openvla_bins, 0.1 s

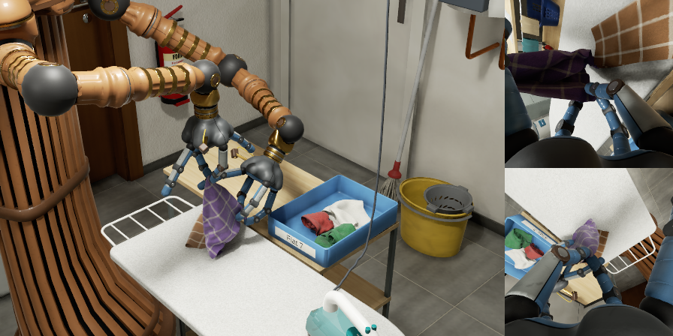R -109 18 1844, 3 85 53, -69 -37 62, 0, tips 0 -11 179, 146 0 157, 0 6 175, -146 0 157. L -38 130 1995, -51 86 -5, -36 -16 92, 0, tips 0 3 175, 139 0 161, 1 -14 180, -35 0 179. Base. Camera 2124, -2 -86 -52

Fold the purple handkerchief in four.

126 130 126 128 129 126 0 128 128 128 128 128 128 128 128 128 128 128 128 128 125 128 132 126 125 0 128 128 128 128 128 128 128 128 128 128 128 128 128 128 128
